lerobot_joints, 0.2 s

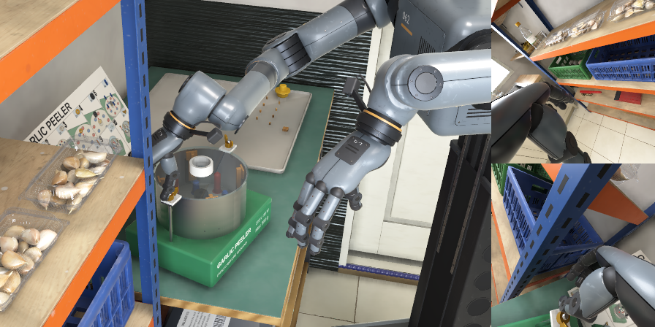R joints 59 12 -56 74 27 -71 53, 666 96 206, 0 1 -100, 97 23 1, 29, tips 22 27 123, 26 72 125, 6 72 125, -13 40 67. L joints 64 134 -65 123 -88 55 -134, 427 434 383, 0 -1 -100, -87 -50 1, 96, tips 17 13 122, 29 -106 123, 6 -107 125, -18 -107 121. Torso joints 742. Base. Camera 693 1151 958, -16 -82 -54, -98 17 3
{"right_j1.pos": 58.9, "right_j2.pos": 12.4, "right_j3.pos": -55.6, "right_j4.pos": 73.6, "right_j5.pos": 26.8, "right_j6.pos": -70.8, "right_j7.pos": 52.7, "right_grip.pos": 30, "right_thumb_x.pos": 21.7, "right_thumb_y.pos": 26.9, "right_thumb_z.pos": 122.9, "right_index_x.pos": 25.8, "right_index_y.pos": 72.5, "right_index_z.pos": 125.0, "right_middle_x.pos": 5.6, "right_middle_y.pos": 72.2, "right_middle_z.pos": 124.9, "right_ring_x.pos": -13.1, "right_ring_y.pos": 40.3, "right_ring_z.pos": 66.8, "left_j1.pos": 64.3, "left_j2.pos": 133.8, "left_j3.pos": -64.7, "left_j4.pos": 122.8, "left_j5.pos": -87.9, "left_j6.pos": 55.3, "left_j7.pos": -134.0, "left_grip.pos": 100, "left_thumb_x.pos": 16.9, "left_thumb_y.pos": 12.6, "left_thumb_z.pos": 122.0, "left_index_x.pos": 29.1, "left_index_y.pos": -106.0, "left_index_z.pos": 123.5, "left_middle_x.pos": 5.6, "left_middle_y.pos": -106.9, "left_middle_z.pos": 124.6, "left_ring_x.pos": -18.0, "left_ring_y.pos": -107.0, "left_ring_z.pos": 121.0, "t1.pos": 742.5, "forward.pos": 0.0, "left.pos": 0.0, "turn_left.pos": 0.0}

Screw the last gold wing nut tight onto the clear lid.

{"right_j1.pos": 58.6, "right_j2.pos": 13.8, "right_j3.pos": -55.0, "right_j4.pos": 73.7, "right_j5.pos": 27.3, "right_j6.pos": -70.5, "right_j7.pos": 51.3, "right_grip.pos": 27, "right_thumb_x.pos": 7.2, "right_thumb_y.pos": 29.4, "right_thumb_z.pos": 120.9, "right_index_x.pos": 25.3, "right_index_y.pos": 72.3, "right_index_z.pos": 125.2, "right_middle_x.pos": 5.6, "right_middle_y.pos": 72.7, "right_middle_z.pos": 124.9, "right_ring_x.pos": -13.1, "right_ring_y.pos": 40.2, "right_ring_z.pos": 66.9, "left_j1.pos": 64.2, "left_j2.pos": 133.1, "left_j3.pos": -63.8, "left_j4.pos": 123.1, "left_j5.pos": -88.4, "left_j6.pos": 56.2, "left_j7.pos": -132.9, "left_grip.pos": 100, "left_thumb_x.pos": 16.8, "left_thumb_y.pos": 12.6, "left_thumb_z.pos": 122.0, "left_index_x.pos": 29.1, "left_index_y.pos": -106.0, "left_index_z.pos": 123.5, "left_middle_x.pos": 5.6, "left_middle_y.pos": -106.9, "left_middle_z.pos": 124.6, "left_ring_x.pos": -18.0, "left_ring_y.pos": -107.0, "left_ring_z.pos": 121.0, "t1.pos": 742.6, "forward.pos": 0.0, "left.pos": 0.0, "turn_left.pos": 0.0}
